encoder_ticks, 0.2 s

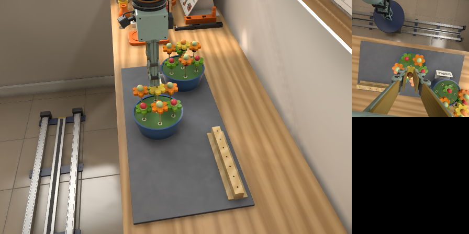R joints -37 32 109 0 39 37, 601 427 1037, 0 0 -100, 0 100 0, 20. Torso joints 153. Camera 534 -356 1648, 12 69 -71, 99 -17 1
1630,2409,3287,2049,2496,2464,20,153

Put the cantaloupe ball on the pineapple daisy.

1629,2415,3290,2047,2487,2466,19,153
